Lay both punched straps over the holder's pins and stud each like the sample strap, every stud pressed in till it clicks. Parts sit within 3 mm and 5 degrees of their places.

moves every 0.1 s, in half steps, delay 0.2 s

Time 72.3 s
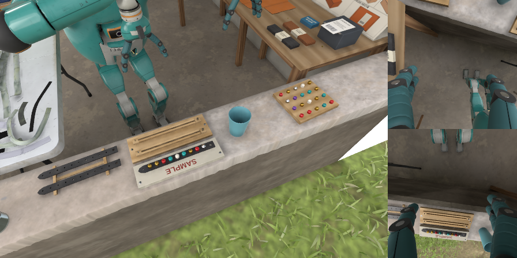C555 R458616405500600500584500555126t500425646i512574647m488574647e392568373 L543607448500600499417500445126t500575645i512426647m488426647e537562522

hold
B503502498
B512507493
B523514485
B534521478
B543526474
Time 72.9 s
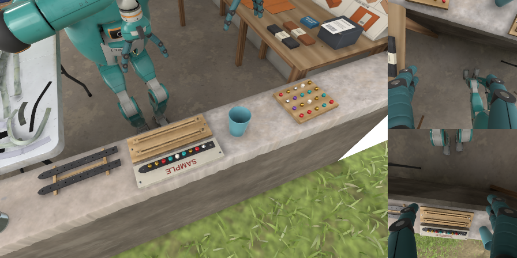C555 R460615403500600500585500553126t500425646i512574647m488574647e393568372 L545606444501600499416500446126t500575645i512426647m488426647e540562520

B548529470
B551531468
B551531468
B548529470
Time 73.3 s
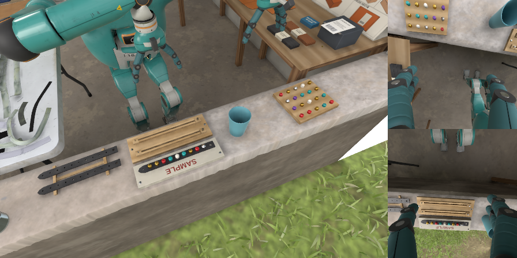C555 R472616388500600500589500546126t500425646i512574647m488574647e402568364 L561607422500600499412500453126t500575645i512426647m488426647e560562499

B543525473
B535520478
B525515484
B513509491
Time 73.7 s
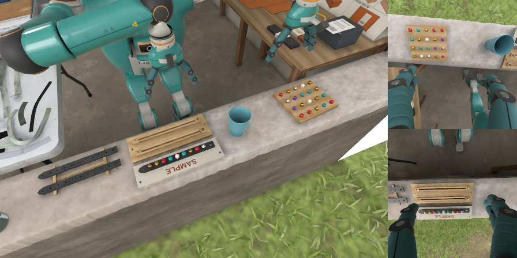C555 R484616371500600500593500538126t500425646i512574647m488574647e412568353 L576607397500600499408500461126t500575645i512426647m488426647e582562473

hold
hold
hold
hold
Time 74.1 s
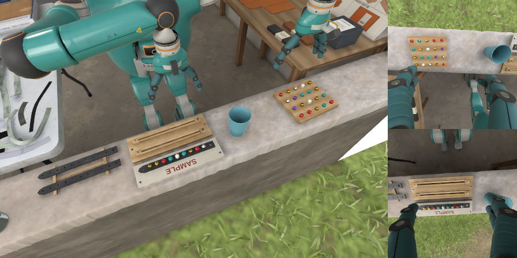C555 R486616367500600500593500536126t500425646i512574647m488574647e415568349 L579607390500600499407500464126t500575645i512426647m488426647e589562464

hold
hold
hold
hold
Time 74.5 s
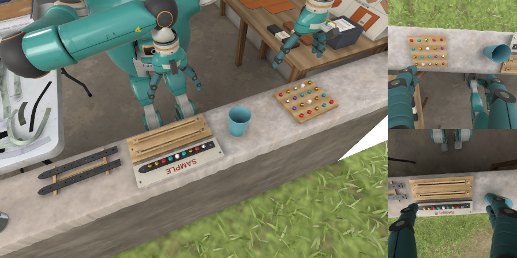C555 R486616367500600500593500536126t500425646i512574647m488574647e414568350 L578607391500600499407500464126t500575645i512426647m488426647e588562464

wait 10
R497500497500498500500t500507500i500493500m500493500 Lt500492500i500508500m500508500
R489500495500494500500t500512500i500488500m500488500 Lt500488500i500512500m500512500
R480500489500486500500t500511500i500489500m500489500 Lt500489500i500511500m500511500
R471500485500480500500t500509499i500490499m500490499 Lt500492500i500511500m500511500
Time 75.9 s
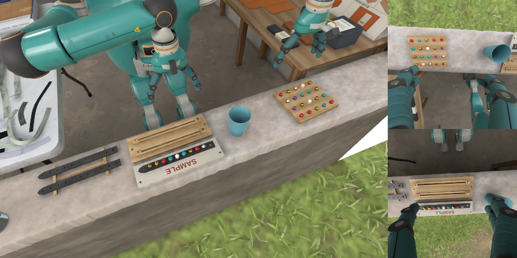C555 R485616366500600500593500537122t500430646i512569647m488569647e414568349 L578607391500600499407500464121t500570646i512431647m488431647e588562464

R460500478500476500500t500507500i500489500m500489500 Lt500493500i500511500m500511500
R451500474500470500500t500506500i500489500m500489500 Lt500494500i500511500m500511500
R443500470502468500500t500506500i500488500m500488500 Lt500494500i500511500m500511500
R438500467502468500500t500506500i500489500m500489500 Lt500494499i500511496m500511496
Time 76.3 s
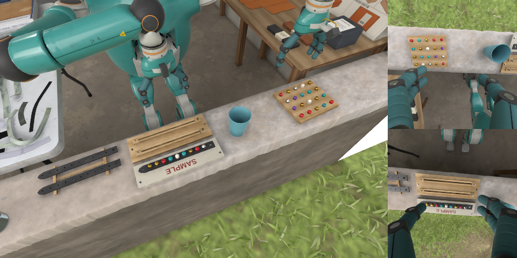C555 R478616363500600500586500552096t500442646i512554647m488554647e407569348 L578607391500600499407500464095t500558646i512446647m488446647e588562464

R437500464500468500500t500507500i500489500m500489500e433506504 Lt500493499i500511492m500511492
R436500466500468500500t500508500i500488500m500488500e434502509 Lt500492499i500513485m500513485
R438500467500468500500t500509500i500488500m500488500e436502511 Lt500491497i500512488m500512488
R436500466500466500500t500509500i500488500m500488500 Lt500490493i500511492m500511492
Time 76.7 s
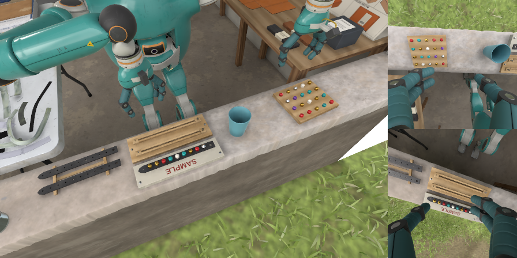C555 R464616355500600501570499571074t500449646i512541647m488541647e393572348 L578607390500600499407500464072t500550645i512461641m488461641e588562464

R437500464500466500500t500509500i500495500m500495500 Lt500490490i500510497m500510497
R437500464500468502500t500511500i500494500m500494500 Lt500488487i500511499m500511499
R436502466500468502500t500512500 Lt500490491i500512500m500512500
R436506466500466500500t500501500i500498500m500498500 Lt500492495i500505500m500505500
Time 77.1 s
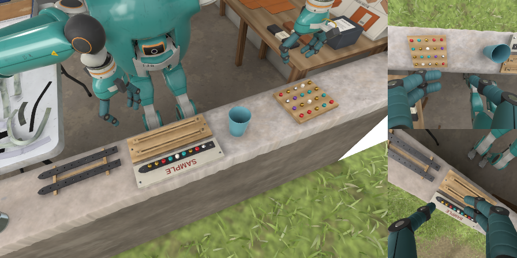C555 R450616348500600501550499587052t500461646i512530647m488530647e379573351 L578607391500600499407500464044t500537637i512475631m488475631e588562464

R435514464500466500500t500509498i500492498m500492498 Lt500494499i500505500m500505500
R437522464500468500500t500505500i500499500m500499500 Lt500495500
R436532466500468500500t500509498i500494499m500494499 Lt500492500
R438540467500466500500t500501501i500503501m500503501 Lt500493500
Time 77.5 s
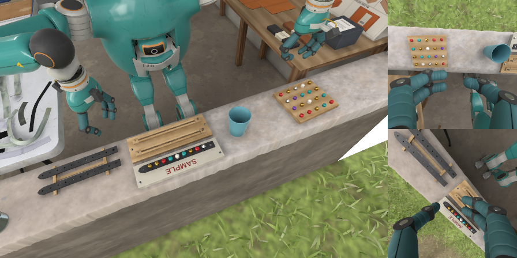C555 R435618340500600501526499596036t500470645i512524646m488524646e366575356 L578607391500600499407500464025t500526629i512484631m488484631e588562464

R439550465500466500500e458502529 Lt500494500
R436558466500468500500e460504529 Lt500495500
R436564466500468500500e462508528 Lt500497498i500503499m500503499
R438568467500468500500 Lt500498500i500499500m500499500
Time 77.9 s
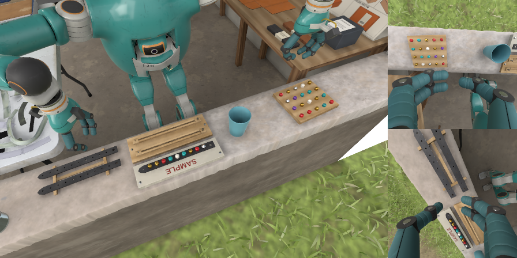C555 R421628332500600502501498600035t500473646i512525647m488525647e356577363 L578607391500600499407500464016t500519630i512485631m488485631e588562464

R442568468498466500500 Li500499500m500499500
R449564471498468500500
R456554477500474500500
R467546484500478500500
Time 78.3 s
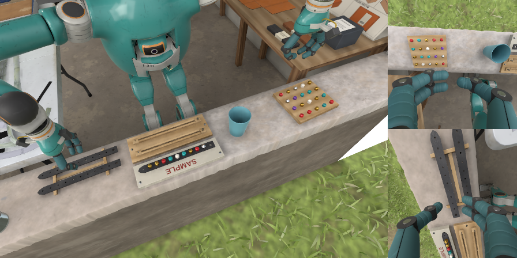C555 R408643325500600502477498597036t500473646i512526647m488526647e349579368 L578607391500600499407500464013t500516630i512485631m488485631e588562464

R478536489498484500500
R487528493498492501500
R495520497500496502500
R498512500
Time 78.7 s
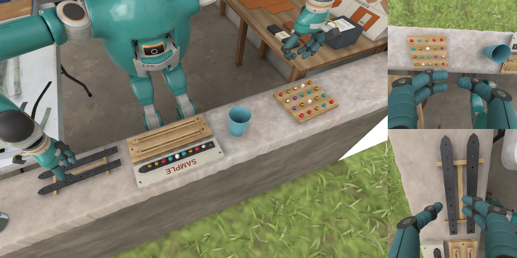C555 R401652322500600501462499593036t500473646i512526647m488526647e347581370 L578607391500600499407500464013t500516630i512485631m488485631e588562464

hold
hold
R502500500
hold
hold
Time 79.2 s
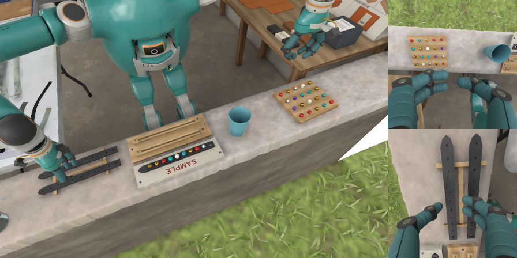C555 R401655322499600502462498592036t500473646i512526647m488526647e347582369 L578607391500600499407500464013t500516630i512485631m488485631e588562464

hold
R501508496
R501518494
R499524496
R499528498
R500528498
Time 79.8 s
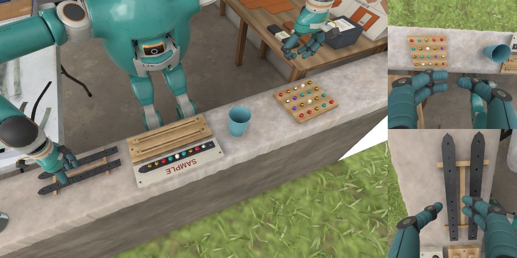C555 R401656321499600501461498592036t500473646i512526647m488526647e347583369 L578607391500600499407500464013t500516630i512485631m488485631e588562464

R500524498
R500520498
R500512498
R503508497
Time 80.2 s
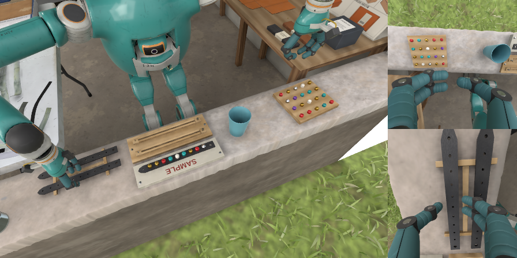C555 R401662320499600502461498592036t500473646i512526647m488526647e348585368 L578607391500600499407500464013t500516630i512485631m488485631e588562464

R503504495t500506500i500495500m500495500
R503504495i500494500m500494500
R503506497t500507500i500494500
Rt500506500i500494500m500494500
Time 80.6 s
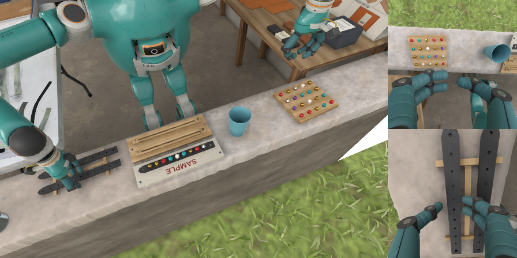C555 R401664320499600502462498592034t500474646i512525647m488525647e349586367 L578607391500600499407500464013t500516630i512485631m488485631e588562464

Rt500506500i500494500m500494500
Rt500503499i500498499m500498499
R498500500t500511495i500493497m500493497
R498494500t500519492i500487495m500487495
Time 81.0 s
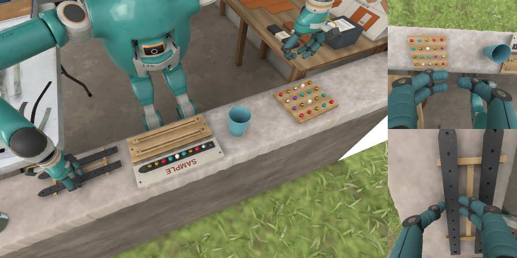C555 R402665319499600501462498592023t500479647i512519648m488519648e349587367 L578607391500600499407500464013t500516630i512485631m488485631e588562464

R500486500t500523489i500483493m500483493
R504470501t500522490
R506458501i500482493m500482493
R517454508
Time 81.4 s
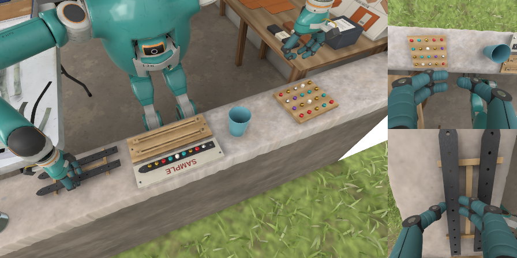C555 R402663319499600502461498592020t500482645i512519647m488519647e349586367 L578607391500600499407500464013t500516630i512485631m488485631e588562464

R533458516
R552470525e518494486
R569482531e526498479
R581492538500502500500
